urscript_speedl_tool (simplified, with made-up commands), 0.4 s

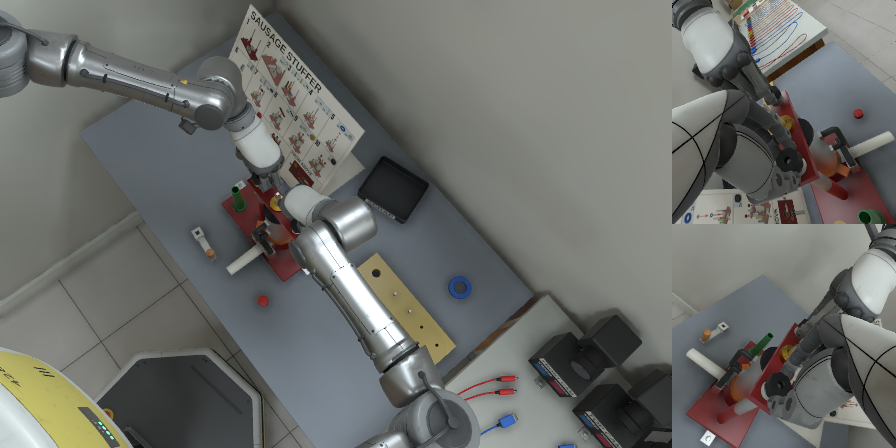R -4 1079 348, 2 100 0, -70 1 71, 11, tips 16 32 134, 16 71 135, 7 48 71, -11 45 63. L -88 1080 451, -2 100 1, -71 -2 71, 21, tips 16 -32 134, 26 -70 135, 7 -68 134, -11 -44 64. Base. Camera 1340, 6 95 31, 100 -7 0

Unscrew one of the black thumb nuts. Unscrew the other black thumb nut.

right: speedl(in_tool([-0.001, 0.003, -0.003, -0.01, 0.00, -1.62]), a=5)
right: rq_move(255)
right: set_thumb([-0.001, -0.001, 0.003])
right: set_index([0.000, 0.000, 0.000])
right: set_middle([0.000, 0.001, -0.005])
right: set_ring([0.000, 0.003, -0.006])
left: speedl(in_tool([0.004, -0.003, 0.000, 0.00, 0.02, -1.60]), a=5)
left: rq_move(241)
left: set_thumb([0.000, 0.000, 0.000])
left: set_index([0.000, 0.000, 0.000])
left: set_middle([0.000, 0.000, 0.000])
left: set_ring([0.000, -0.002, -0.005])
set_base([0.000, 0.000, 0.000])
